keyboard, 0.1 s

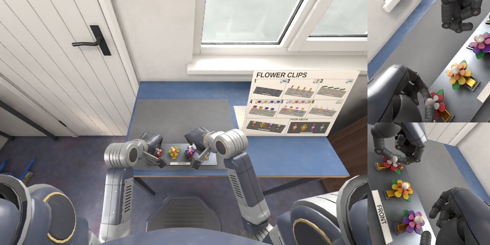R 45 568 252, 1 100 0, -64 0 77, 12, tips 18 28 106, 17 66 108, 7 44 74, -10 40 66, -21 39 59. L -115 588 250, 0 100 0, -34 0 -94, 2, tips 17 -34 106, 19 -57 108, 7 -45 63, -10 -43 56, -22 -42 51. Base. Head 0 56. Camera 628, 0 83 56, 100 0 0

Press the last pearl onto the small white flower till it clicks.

R> d21 w3 e1 L> r1 z3 thumb 0 1 0 index 0 -2 0
